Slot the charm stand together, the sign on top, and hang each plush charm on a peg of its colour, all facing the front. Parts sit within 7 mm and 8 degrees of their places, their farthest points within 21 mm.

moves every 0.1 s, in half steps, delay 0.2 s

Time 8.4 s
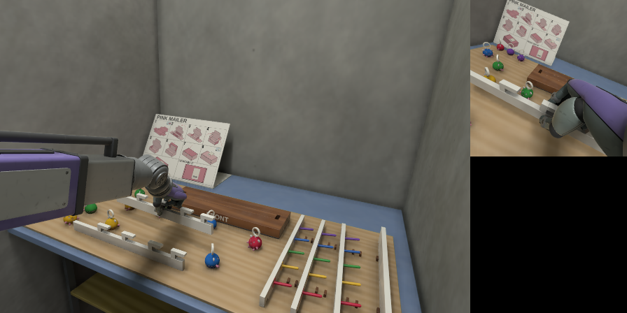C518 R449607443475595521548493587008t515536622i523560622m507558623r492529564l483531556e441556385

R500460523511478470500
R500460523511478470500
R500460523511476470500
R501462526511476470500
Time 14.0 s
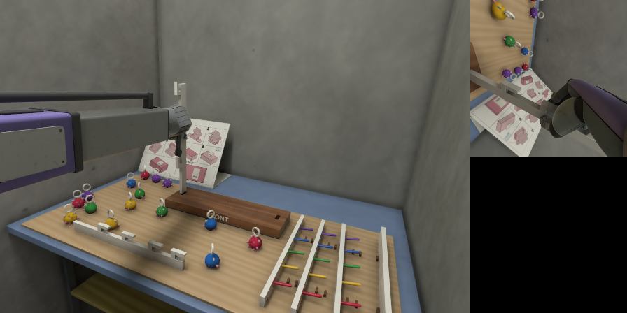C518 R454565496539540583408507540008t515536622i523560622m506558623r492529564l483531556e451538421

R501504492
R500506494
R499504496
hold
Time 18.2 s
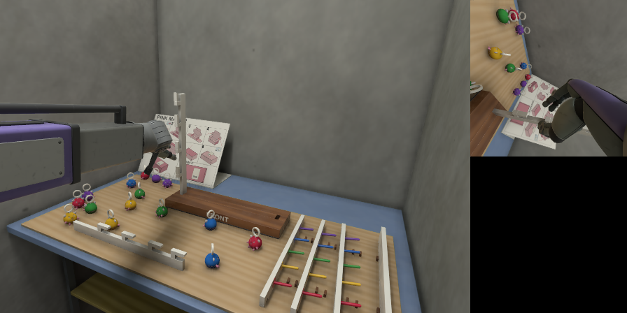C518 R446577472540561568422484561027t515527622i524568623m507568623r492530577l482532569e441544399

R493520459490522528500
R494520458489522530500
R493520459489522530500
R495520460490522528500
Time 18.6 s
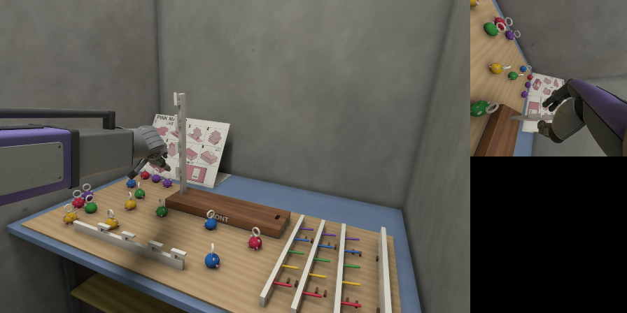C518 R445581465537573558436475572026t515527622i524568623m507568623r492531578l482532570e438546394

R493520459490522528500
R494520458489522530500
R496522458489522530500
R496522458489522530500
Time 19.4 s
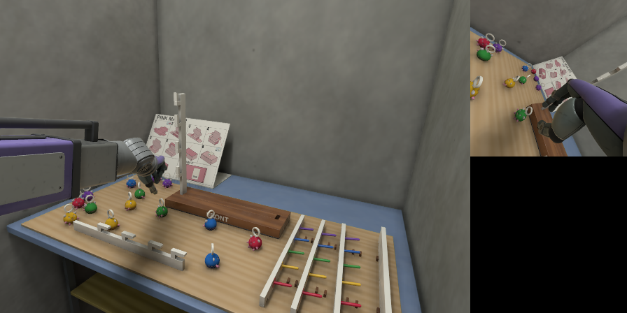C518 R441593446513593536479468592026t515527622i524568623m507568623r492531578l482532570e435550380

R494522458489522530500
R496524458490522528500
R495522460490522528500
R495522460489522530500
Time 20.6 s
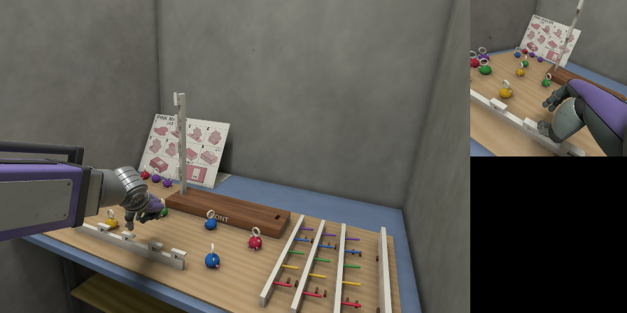C518 R435609420464591520539496592026t515527622i524568623m507568623r492531578l482532570e435559362

R492522499497500501500
hold
R501498498500500500500
hold
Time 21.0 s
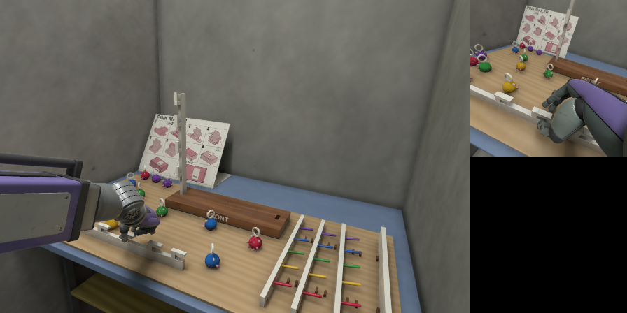C518 R432615419460590519543500590026t515527622i524568623m507568623r492531578l482532570e434563362

hold
R495512502
R489528507
R487534508
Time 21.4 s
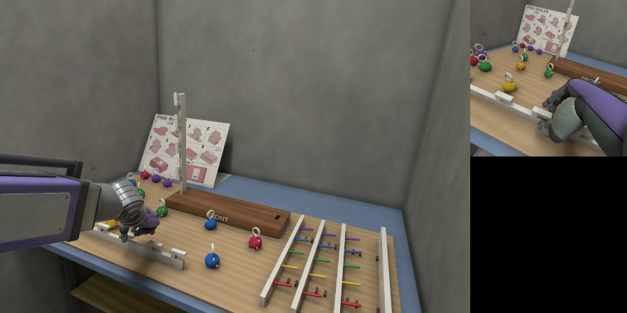C518 R432616419461590519543500590026t515527622i524568623m507568623r492531578l482532570e433563362

R487530506t500502500i500495499m500499500
R490520503t500506500i500492499m500495500
R496510501
Rt500505500m500495500
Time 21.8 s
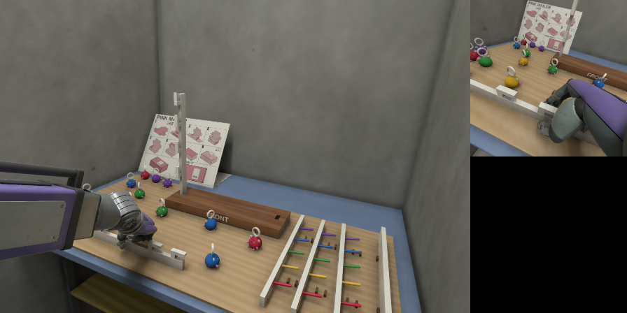C518 R429623421460590519543500590022t515528622i524564623m507567623r492531578l482532570e431569364

Rt500505500i500497499m500495500
Rt500505500i500495499m500495500
Ri500497499m500495500
Rt500500499i499504501m500495500
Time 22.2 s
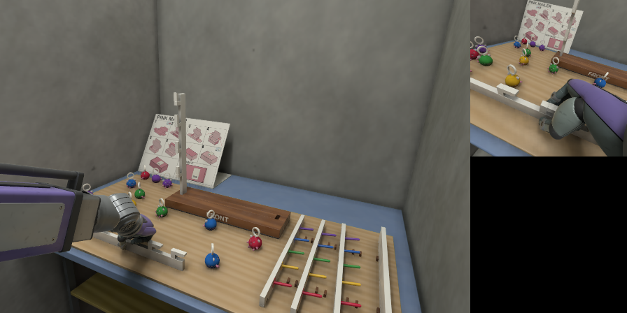C518 R429623421461590519543500590010t515534622i524559622m507560623r492531578l482532570e431569364

Rt500502499i499500500m500499500
Rt500507498i499496499m500498499r500500499l500500499
Rt501513496i499493498m499497498r500499496l501499496
Ri499494498m499495497
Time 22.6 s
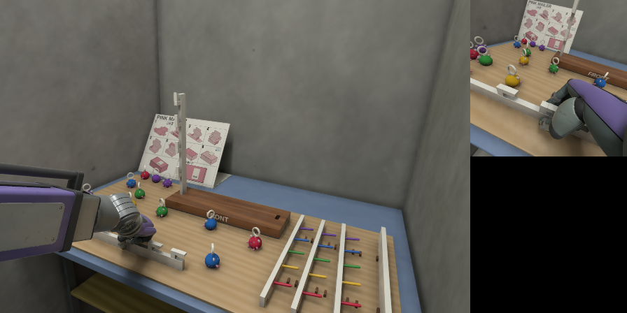C518 R429623421461590519543500590009t515534622i524559622m507559623r492531578l482532570e431569364

Rr500499496l502499496
Rr500499496l502500496
Rr500499496l501500496
Rr500499496l501499496
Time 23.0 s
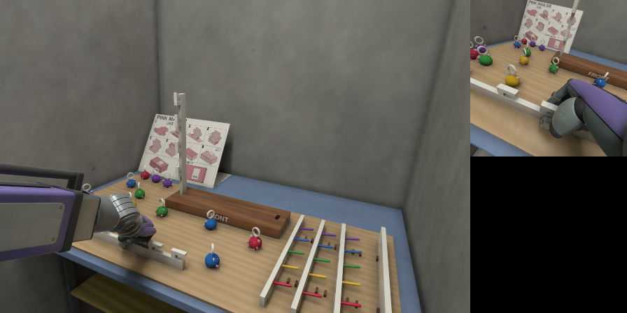C518 R429623421461590519543500590008t515536622i523558622m506559623r492530574l483531566e431569364

Rr500499496l500499496
Rr500499496l500500496
Rr500499496l500500497
R501494498r500499496l500500498
R501480498
R503462499
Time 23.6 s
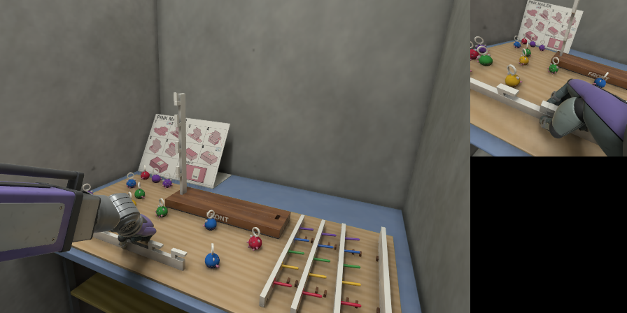C518 R429623421461590519543500590008t515536622i523558622m506559623r492528568l483531559e431569364

R512438502501496496500r500501498
R524420504504492489500
R544430507507486481500
R559450512509482474500r499501498l501500500
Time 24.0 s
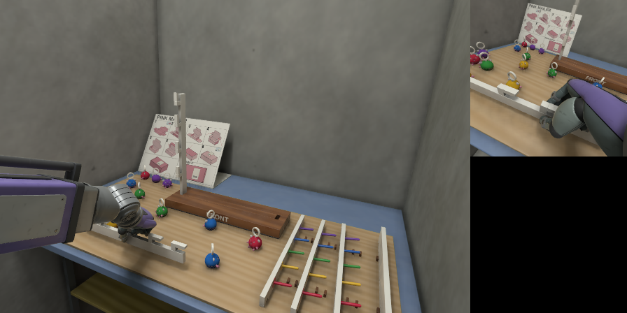C518 R430616422461590519542499591008t515536622i523558622m506559622r492528566l483531557e432563364

R571460516512478472500
R571462516513476470500
R569462516513478470500
R569464516511478470500
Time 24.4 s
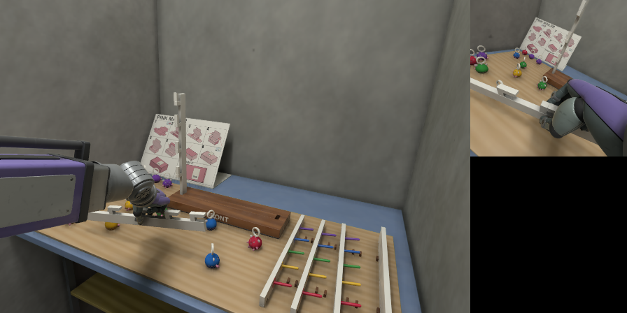C518 R444603425477595521526486595008t515536622i523558622m506559622r492529565l483531557e442553366

R568464518511478470500
R568462518513478470500
R568462518513478470500
R569464516511478470500
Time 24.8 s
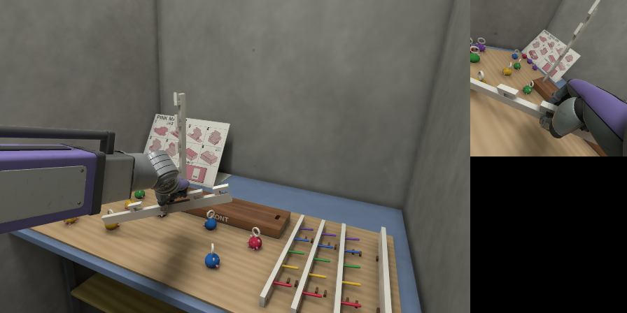C518 R459595429494596526506475597008t515536622i523558622m506559622r492529565l483531557e452549368

R569464516511478470500
R568464518513478470500
R568464518513480470500
R567464520511478470500
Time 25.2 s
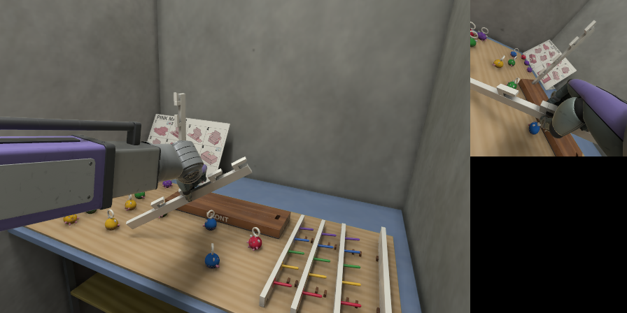C518 R474588433510594534483468593008t515536622i523558622m506559622r492529565l483531557e464545371

R565464519511478470500
R567466520511478470500
R567466520513478470500
R567464520513478470500
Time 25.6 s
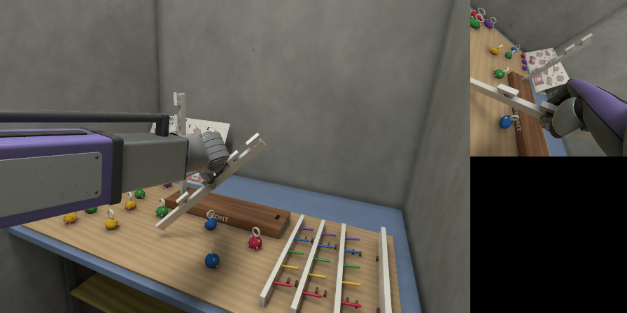C518 R489580438524587544462467586008t515536622i523558622m506559622r492529565l483531557e477541374

R567464520511478470500
R567466520511478470500
R569466522512478472500
R569466522513478470500
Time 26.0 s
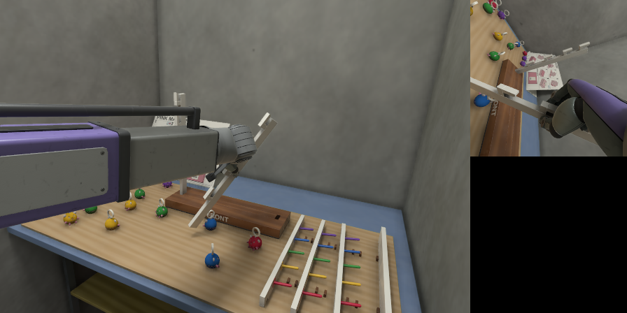C518 R502574442533578554443471577008t515536622i523558622m506558622r492529565l483531557e487539376

R569466522511480470500
R567466521511480470500
R567466521511478470500
R567466521511478470500
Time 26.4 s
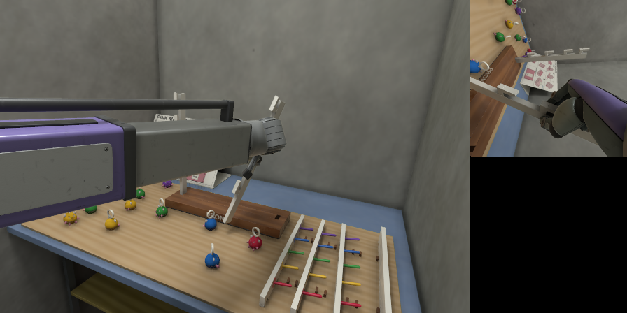C518 R517567448539565565426479564008t515536622i523558622m506559622r492529565l483531557e502535381

R567466521512480472500
R560472521511480474500
R545492516507486479500
R531514509505492487500
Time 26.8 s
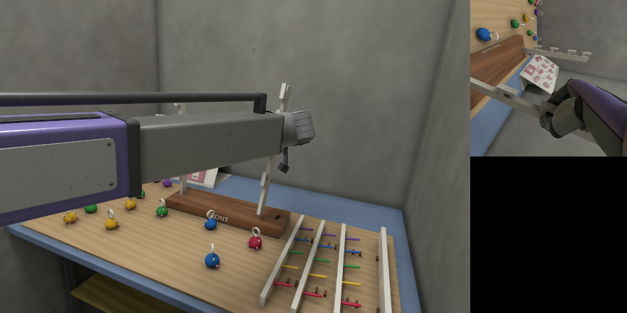C518 R531559453540551576414492550008t515536622i523558622m506558622r492529565l483531557e518532385

R514528503503496492500
R504530501501498498500
R498518499
hold
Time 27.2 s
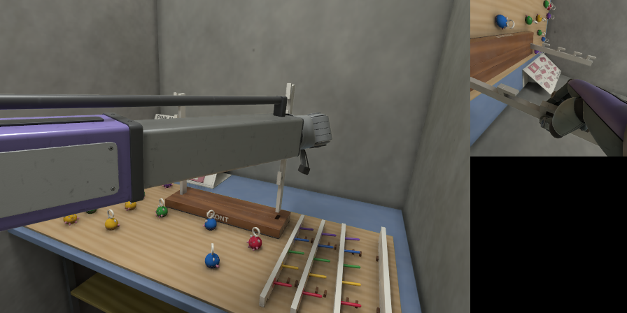C518 R539561456539544581410500543008t515536622i523558622m506558622r492529565l483531557e526534388

hold
hold
hold
hold
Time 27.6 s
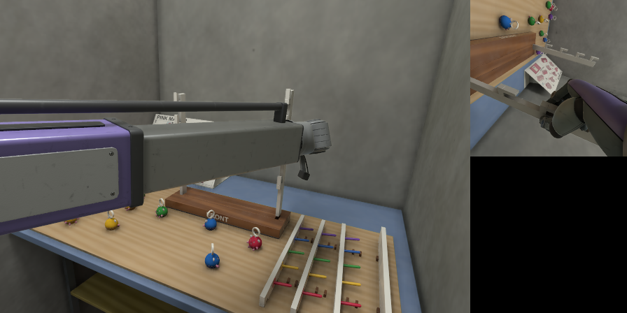C518 R539564456539544581410500543008t515536622i523558622m506558622r492529565l483531557e526537388

hold
hold
hold
R498502495
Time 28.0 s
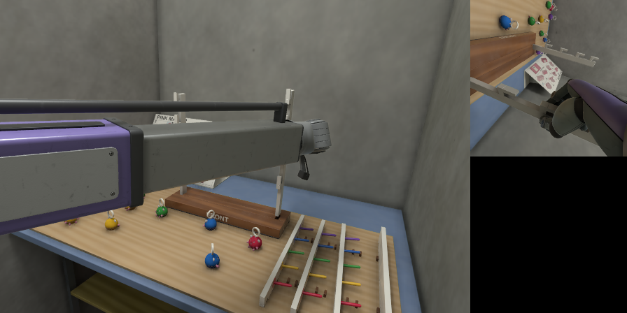C518 R539564456539544581410500543008t515536622i523558622m506558622r492529565l483531557e526537389

R498506495
R498508495
R499508496
R499506496
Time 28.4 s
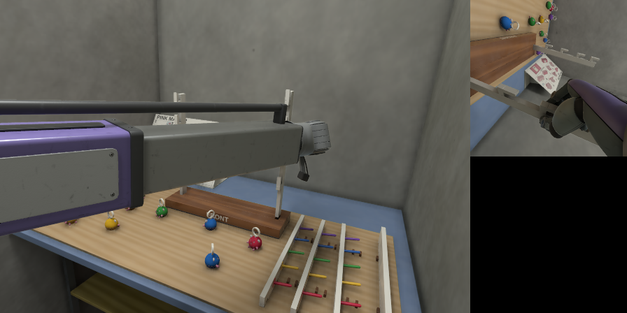C518 R538565456539544581410500543008t515536622i523558622m506558622r492529565l483531557e526538388

R499506497
hold
hold
hold
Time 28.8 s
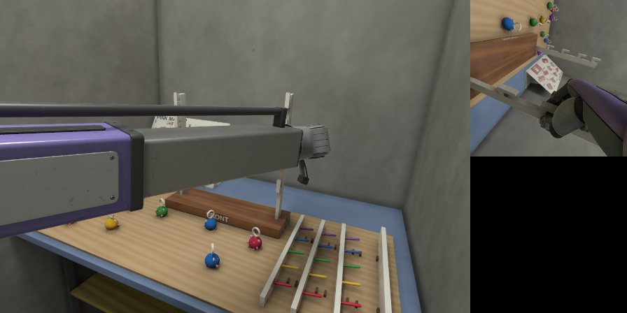C518 R538567455539544581410500543008t515536622i523558622m506558622r492529565l483531557e526539388

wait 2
Rt502521490i498488496m500489495r500501499l500500502
Rt505535480i496480493m499482490r500501500l501500503
Rt507542472i495475490m498477487r500501499l501500502
Ri497475489r500500498l501500500
R499502497t507542472
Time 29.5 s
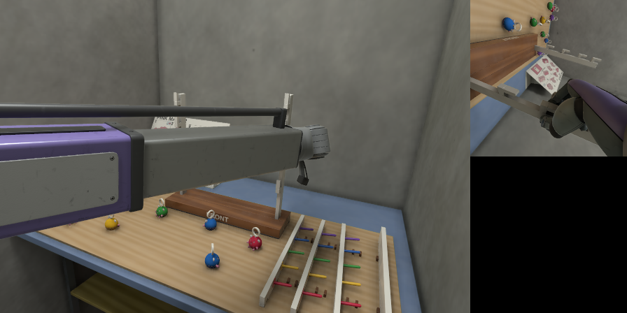C518 R538567455539544581410500543006t515537621i519558622m506558622r492529565l483530558e526539388

R499510497t506542471i497477490
R501514498
R501514498
R499514497
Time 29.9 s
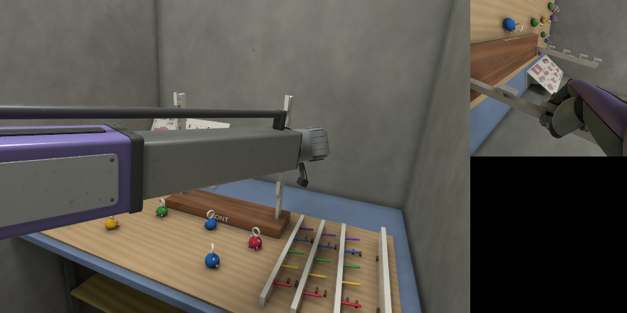C518 R538569455539544581410500543005t516537622i523557622m507557622r492529564l483530557e526541388

R499514497
R498514499
R500514500
R501514498
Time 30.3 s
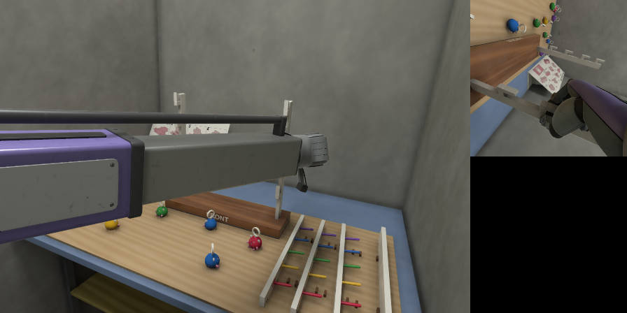C518 R538572455539544581410500543005t516537622i523557622m507557622r492529564l483530557e526543388

R499512497
R499512497
hold
hold
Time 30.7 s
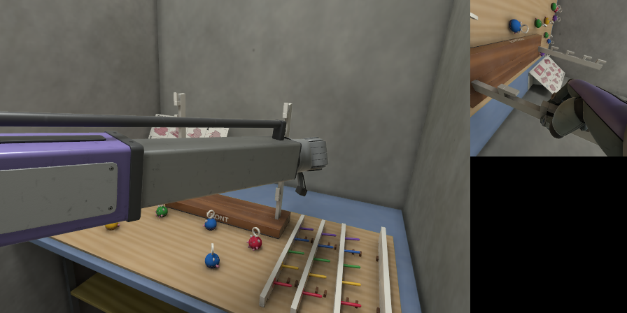C518 R538574455539543581410500543005t513537621i523557622m507557622r492529564l483530557e526546388

hold
R502502501t504524489i498488496m499488494r500500499
R502498501t501500500i500499500m500499500r500500499
Rt500499500i500501500m500501500r499500500
R499496496r499500500
R493488483t500501499i500501500m500501499r500500499
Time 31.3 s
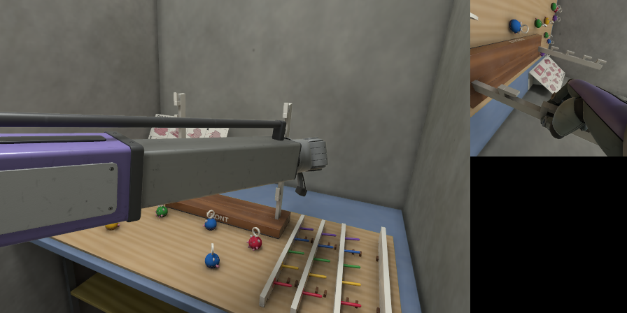C518 R538574455539544581410500543008t513535622i523558622m507558623r493529564l483530557e526546388

R484480467t500500499i500501500m500501499r500500499
R465472449t500496499i500505501m500505500r500500501l500500501
R444470442t502492500i500510501m500509501r500500505l500499504
R420480463t502492500i500509500r500499506l500501508
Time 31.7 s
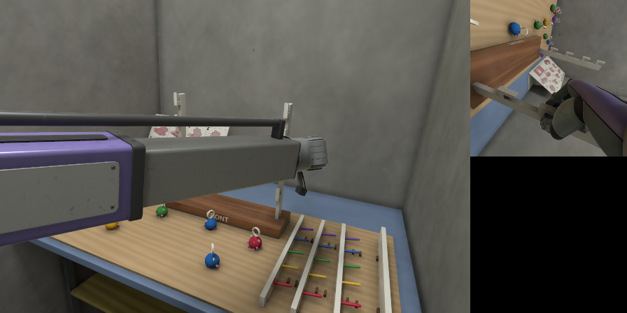C518 R536572451539544581410500543011t513534621i523560622m507560622r492529565l483530557e522543382

R408492491t502495501i500504500r499501508l500501506
R421498506t501499501r499502506l500501504
R449498505i501500500r499502505l500502507
R475500504t500501500r500502504
